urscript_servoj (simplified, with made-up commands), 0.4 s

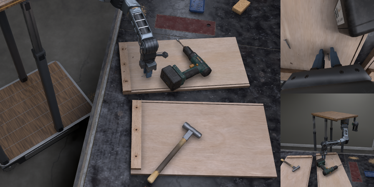R joints 40 77 83 70 -75 -91 83, 502 -637 31, 0 -1 -100, -22 -98 1, 22. Torso joints 312. Camera -333 -1556 1728, 36 41 -84, 80 -60 4
servoj([0.6990, 1.3409, 1.4526, 1.2238, -1.3053, -1.5883, 1.4533])
rq_move(195)
set_torso([0.312])

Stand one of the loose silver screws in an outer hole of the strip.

servoj([0.6989, 1.3410, 1.4524, 1.2237, -1.3068, -1.5907, 1.4535])
rq_move(222)
